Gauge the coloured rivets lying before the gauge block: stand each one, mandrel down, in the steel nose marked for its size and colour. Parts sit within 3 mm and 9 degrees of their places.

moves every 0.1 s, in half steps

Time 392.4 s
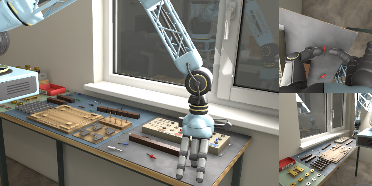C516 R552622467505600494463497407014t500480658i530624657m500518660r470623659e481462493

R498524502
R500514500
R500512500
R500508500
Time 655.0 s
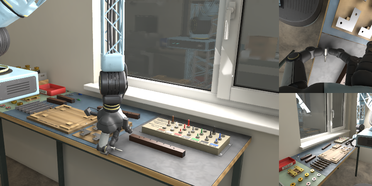C516 R477626499495598522535481592013t500482656i530625657m500518661r470623659e468443492

hold
R502504502t500502502m500494500
Rt500502502m500494500
Rt500499501m500499499
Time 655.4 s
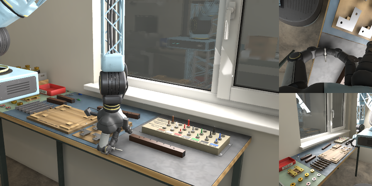C516 R477626499495598522535481592002t500485657i530625657m500511661r470622659e468443491

Ri500499501m500497497r500502498
Rt500500499i500495504m500496497r500499501
Ri500493506r500497502
Rt500501500i500493506r500496503
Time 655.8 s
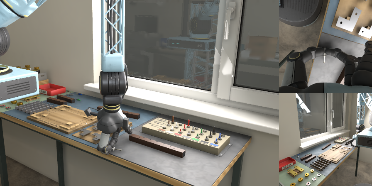C516 R477626499495597522535481592000t500485656i530621660m500508659r470620661e468444491

Rt500502500i500492506m500496498r500495504
Rt500503500i500492506m500495498r500492506
R502496500i500492505
R500488500i500492505m500494498r500492505
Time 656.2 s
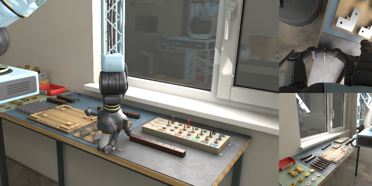C516 R477626499495597522535481592000t500485656i530611667m500508659r470613667e468443492

R500478500t500504499i500492505r500492505
R500472502i500492505r500492505
R500480502t500505498i500492505m500494497r500492505
Rt500503498i500492504m500496498
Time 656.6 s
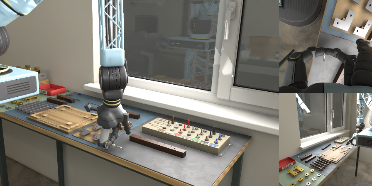C516 R477621499495597522534481592000t500486657i530603673m500507660r470604672e464440494

Rt500502499i500497501m500498499r500499500
Ri500503498r500503498
Ri500507496
R504496501502506500500i500507496r500504498
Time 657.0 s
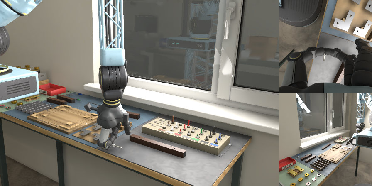C516 R477621499495597522535481592000t500486657i530601673m500508660r470603673e464440495

R510488500504518499500e493492481
R522480504506532499500i500504498r500503498e487486473
R531476508511544498500i500502499e485484473
R544472516513554498500t500503499i500499501m500497499r500500499e484484475
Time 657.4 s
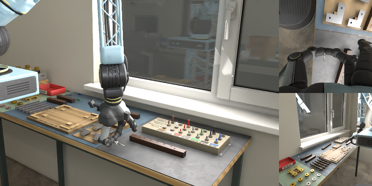C516 R481618500501596527552477582000t500486657i530606670m500508660r470606671e462437491

R555470524515562497500t500504498i500496503m500496498r500497502e484484475
R564468530519564495500i500493504m500495498r500493503
R565472534521566494500m500494497r500492504
R569472537521566494500t500505497i500495502
